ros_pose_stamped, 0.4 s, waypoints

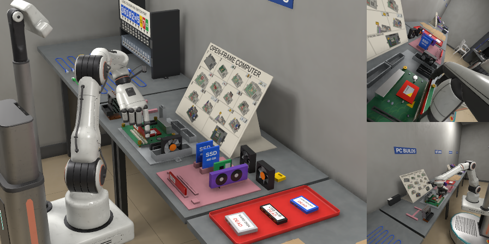R 447 308 861, 8 0 -100, -12 -99 -1, 91, tips 20 -11 175, 22 137 178, 9 64 89, -14 61 79, -31 59 72. Base. Camera -586 -1582 1888, 50 76 -42, 83 -55 0
pose: {position: {x: 0.4466, y: 0.3077, z: 0.8607}, orientation: {x: -0.997, y: 0.062, z: -0.040, w: 0.001}}
gripper: {position: 0.0906}
thumb: {thumb_x: 0.0205, thumb_y: -0.0114, thumb_z: 0.1754}
index: {index_x: 0.0220, index_y: 0.1371, index_z: 0.1785}
middle: {middle_x: 0.0090, middle_y: 0.0638, middle_z: 0.0888}
ring: {ring_x: -0.0144, ring_y: 0.0608, ring_z: 0.0794}
little: {little_x: -0.0312, little_y: 0.0594, little_z: 0.0723}
base: {forward: 0.0000, left: 0.0000, turn_left: 0.000}

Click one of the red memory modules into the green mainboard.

pose: {position: {x: 0.4464, y: 0.3075, z: 0.8550}, orientation: {x: -0.997, y: 0.062, z: -0.040, w: 0.001}}
gripper: {position: 0.0755}
thumb: {thumb_x: 0.0232, thumb_y: 0.0366, thumb_z: 0.1775}
index: {index_x: 0.0248, index_y: 0.0864, index_z: 0.1773}
middle: {middle_x: 0.0089, middle_y: 0.0638, middle_z: 0.0888}
ring: {ring_x: -0.0148, ring_y: 0.0610, ring_z: 0.0793}
little: {little_x: -0.0303, little_y: 0.0591, little_z: 0.0728}
base: {forward: -0.0001, left: 0.0001, turn_left: 0.000}
